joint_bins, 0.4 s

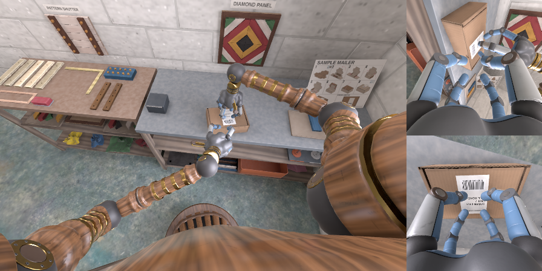R joints 57 62 -95 100 61 -90 6, 657 -294 927, 0 0 -100, 79 61 0, 51, tips 0 -35 179, 34 0 178, -1 36 179, -35 0 179. L joints 43 23 -116 119 -23 -65 -74, 506 -215 973, 72 -49 -48, 69 52 51, 50, tips 0 35 178, 35 0 179, 0 -34 179, -35 0 179. Torso joints 464. Base. Camera 102 -17 1692, 49 -11 -86, -22 -97 0

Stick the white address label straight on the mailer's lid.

136 127 120 139 126 129 131 66 128 128 128 128 128 128 128 128 128 128 128 128 139 138 114 139 129 123 134 65 128 128 128 128 128 128 128 128 128 128 128 128 128 128 128 128
